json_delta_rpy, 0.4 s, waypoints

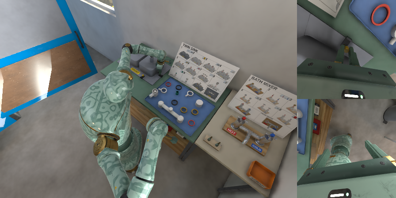R 366 -189 292, 0 0 -100, 0 -100 0, 110. L 361 575 63, 0 -1 -100, -24 -97 1, 15. Base. Camera 367 -426 1067, -8 56 -83, 100 10 -3

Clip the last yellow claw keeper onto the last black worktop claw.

{"right": {"position": {"x": 0.2, "y": -0.1, "z": -0.1}}, "left": {"position": {"x": -1.8, "y": 6.1, "z": -7.0}, "rotation": {"roll": 0.4, "pitch": 0.3, "yaw": 0.0}, "grip": 0.00}}
